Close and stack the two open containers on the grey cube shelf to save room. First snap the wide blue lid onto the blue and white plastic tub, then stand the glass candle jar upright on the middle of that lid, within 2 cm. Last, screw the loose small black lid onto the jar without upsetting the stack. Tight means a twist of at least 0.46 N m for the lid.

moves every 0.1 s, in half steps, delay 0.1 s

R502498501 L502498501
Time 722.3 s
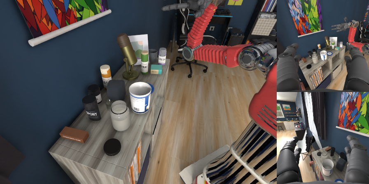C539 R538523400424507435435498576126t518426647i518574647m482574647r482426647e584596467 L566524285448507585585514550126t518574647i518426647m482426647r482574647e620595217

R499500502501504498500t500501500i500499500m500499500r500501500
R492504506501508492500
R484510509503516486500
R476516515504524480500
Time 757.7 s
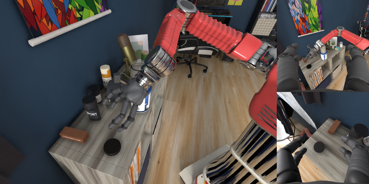C539 R476596333434570475465500594097t519444647i518557647m482557647r482443647e545537422 L566524285448507585585514550126t518574647i518426647m482426647r482574647e621595217

R482592465500492500500
R484580480500494500500
R489564490
R493544496e489534494
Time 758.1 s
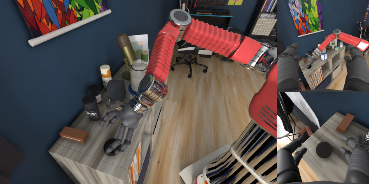C539 R472615325435570472460500592097t519444647i518557647m482557647r482443647e539544412 L566524285448507585585514550126t518574647i518426647m482426647r482574647e621595217

R496526499e494524500
Re497512501
hold
hold
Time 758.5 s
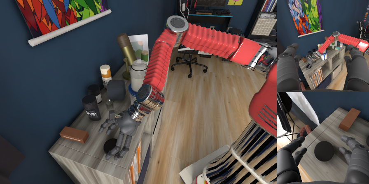C539 R470622324435570472460500592097t519444647i518557647m482557647r482443647e538549411 L566524285448507585585514550126t518574647i518426647m482426647r482574647e621595217

hold
R501508504t500505500i500498500m500497500r500503500
R499520508499498502500t500506500i500496500m500495500r500505500
R499526508t500506500i500495500
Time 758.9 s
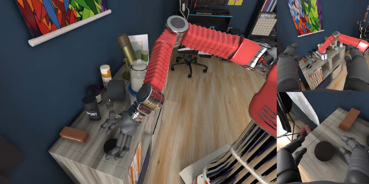C539 R470623324435570471460500592096t519444647i518557647m482557647r482444647e538549411 L566524285448507585585514550126t518574647i518426647m482426647r482574647e620595217

R503520505t500502500i500495500m500495500r500505500
R504508501
R502500501
Ri500495500m500495500r500505500
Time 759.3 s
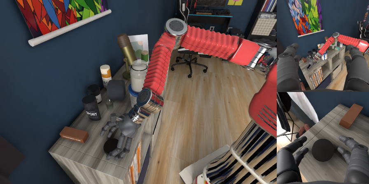C539 R470628325434570471459500591086t519449647i518551647m482551647r482449647e537552412 L566524285448507585585514550126t518574647i518426647m482426647r482574647e620596217

Rt500506500i500487500m500488500r500513500
Rt499500500i500498500m500498500r500501500
R502498501t500503500i500498500m500498500r500502500
Rt500504500i500498500m500498500r500501500
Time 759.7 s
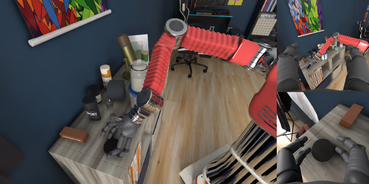C539 R470628325435570471459500591075t519452647i518543647m482543647r482457647e537552411 L566524285448507585585514550126t518574647i518426647m482426647r482574647e620596217

Rt500508500i500493500m500493500r500507500
Rt500510500i500490500m500490500r500510500
Rt500511500i500495500m500495500r500505500
Rt500505500i500495500m500501500r500499500
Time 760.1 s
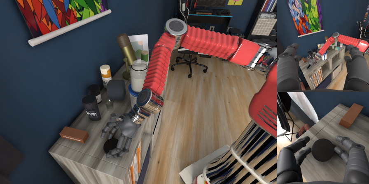C539 R470628325435570471459500591062t518460647i518538647m482540647r482460647e537552411 L566524285448507585585514550126t518574647i518426647m482426647r482574647e621596217

Rt500505500i500496500m500501500r500499500
Rt500503499i500493499m500493499r500507499
Rt500511497i500483496m500480497r500519497
Rt500518495i500473492m500469493r500531493
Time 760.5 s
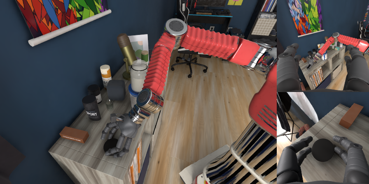C539 R470628325435570471459500591050t518467646i518532646m482540647r482460647e537552411 L566524285448507585585514550126t518574647i518426647m482426647r482574647e621596217

Rt500517495i500476492m500469492r500531492
Rt500492502i500512503m500494500r500507500
Rt500486504m500493500r500508500
Rm500492500r500509500
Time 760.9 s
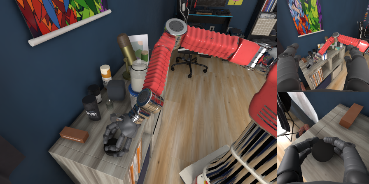C539 R470628325435570471459500591014t518481642i518511641m482538646r482461646e537552411 L566524285448507585585514550126t518574647i518426647m482426647r482574647e621596217

R502496501m500490500r500511500
R502486501m500489499r500512499
R502474501500502500500i500501500m500488499r500513499
R503454497m500486498r500514498
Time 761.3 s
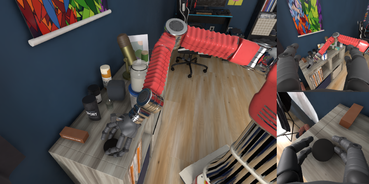C539 R470627325435570471459500591049t518467646i518533647m482539647r482461647e537551412 L566524285448507585585514550126t518574647i518426647m482426647r482574647e620596217

R505438491500502500500m500485498r500515498
R506416487500502500500m500484498r500516498
R506400487500504500500m500483497r500517497
R507390492500504500500m500482497r500519497e515456501
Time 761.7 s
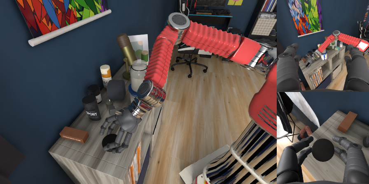C539 R471616324434570472461500592050t518467646i518533647m482539647r482461647e539545412 L566524285448507585585514550126t518574647i518426647m482426647r482574647e620596217

R506390496500504500500m500481497r500520497
R503390499500504500500m500480496r500521496
R502388501500504500500m500479496r500522496
R505390510500506500500m500478496r500523496e521460507
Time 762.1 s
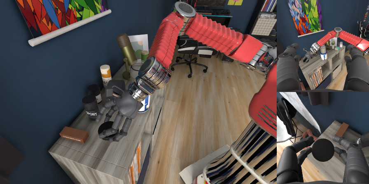C539 R471594323433570473463500593050t518467646i518533647m482539647r482461647e543535412 L566524285448507585585514550126t518574647i518426647m482426647r482574647e620596217

R509396524500508500500m500477496r500524495e521468518
R520408547500508500500m500476495r500525495
R533422564500510500500m500475495r500526494
R547440579500510500500m500474494r500527494
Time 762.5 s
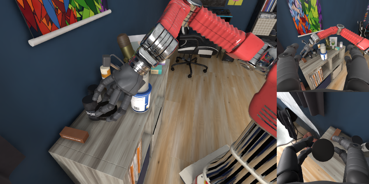C539 R473574327432570477467500595050t518467646i518533647m482539647r482461647e547528416 L566524285448507585585514550126t518574647i518426647m482426647r482574647e620596217

R555458586500512500500m500473494
R557474589500512500500m500472494r500528493e537508578
R559478587501512498500m500471493r500529493e536516575
R562480586501512498500m500470493r500530492e536522573
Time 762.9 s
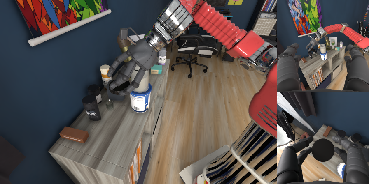C539 R483564344430569481475501597050t518467646i518533647m482539647r482461647e555526431 L566524285449507585585514550126t518574647i518426647m482426647r482574647e620596217

R562480584500512500500m500469492r500531492e538524568
R562480586500514500500m500468492r500532491e540530568
R562480586501512498500m500467492r500533491e540534564
R560480584503512499500m500466491e537538559
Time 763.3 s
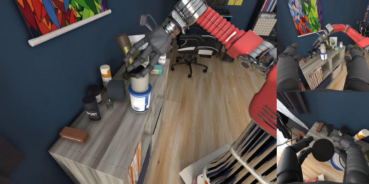C539 R496561362429569487483501599050t518467646i518533647m482539647r482462647e564531446 L566524285449507585585514550126t518574647i518426647m482426647r482574647e620596217

R560480584503512499500m500465491r500534490e537542555
R552486572501512498500m500464490r500535490e528544543
R542492558501510498500r500536489
R527502539m500463489r500537489
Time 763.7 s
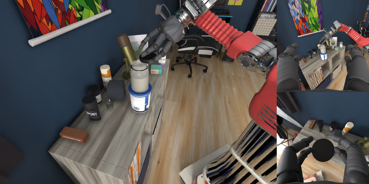C539 R508557378429570492490501600050t518467646i518533647m482538647r482462647e571540458 L566524285449507585585514550126t518574647i518426647m482426647r482574647e621596217

R518506523500504500500m500462489
Rm500461488r500538488
R503500503m500460488r500539488
Rm500459487r500540487
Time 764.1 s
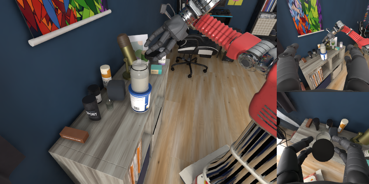C539 R512558384429570495493501600050t518467646i518533647m482538647r482462647e573545461 L566524285448507585585514550126t518574647i518426647m482426647r482574647e621596217

hold
Rm500458486r500541486
Rr500542486
R502498501
R501498503
hold
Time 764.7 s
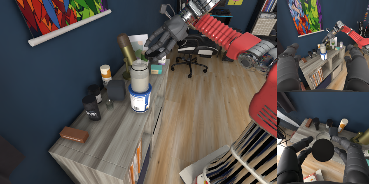C539 R512558384429570495494501600050t518467646i518533647m482538647r482462647e573545461 L566524285448507585585514550126t518574647i518426647m482426647r482574647e621596217

hold
R502498501
hold
R494498500
R481500500502500501500
R467502497
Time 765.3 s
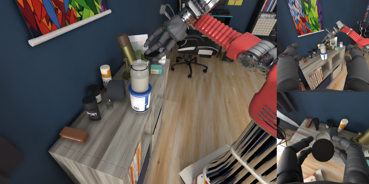C539 R511558384429570495494501600050t518467646i518533647m482538647r482462647e573545461 L566524285448507585585514550126t518574647i518426647m482426647r482574647e621596217

R457504496
R453508497
R454514499
R466520499500500500500
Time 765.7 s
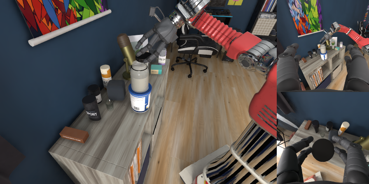C539 R501560383429570496494500600050t518467646i518533647m482538647r482462647e571544459 L566524285448507585585514550126t518574647i518426647m482426647r482574647e621596217

R484522499
R498520499
R504516501
R502510501
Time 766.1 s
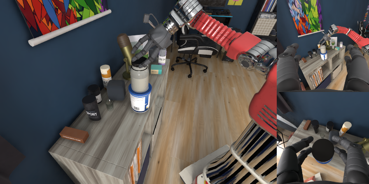C539 R498565383429570496494500600050t518467646i518533647m482538647r482462647e570544459 L566524285448507585585514550126t518574647i518426647m482426647r482574647e621596217

R502508501
R502504501
hold
hold
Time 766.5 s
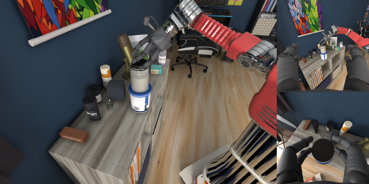C539 R498567383429570496494500600050t518467646i518533647m482538647r482462647e570545459 L566524285448507585585514550126t518574647i518426647m482426647r482574647e621596217

Rt500495500i500505500m500462488r500538488
Rt500491500i500509500m500465489r500535489
Rt500488500i500512500m500469491r500531491
Rt500489500i500512500m500473493r500527493
Ri500508500m500475494r500525494
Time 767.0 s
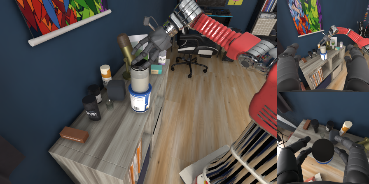C539 R498567383429570496494500600069t518458647i518542647m482538647r482462647e570546459 L566524285448507585585514550126t518574647i518426647m482426647r482574647e621596217

Rt500496500m500477494r500523494
Rm500478495r500522495
Rm500480496r500520496
Rm500482496r500518496
Rm500483497r500517497
Rm500485497r500515497
Rm500487498r500513498
Rm500488498r500512498
Rm500490499r500510499
Rm500492499r500509499
Rm500493500r500507499
Rm500495500r500505499
Rm500497500r500504500
Rm500498500r500502500
Rm500499500r500501500
Rm500501500r500499500
Rm500502500r500498500
Rm500503500r500497500
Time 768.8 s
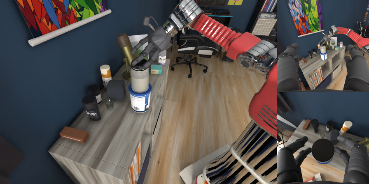C539 R498567383429570496494500600080t518452647i518548647m482541647r482459646e570546459 L566524285448507585585514550126t518574647i518426647m482426647r482574647e621596217

Rm500505500r500495500
Rm500506500r500494500
hold
hold
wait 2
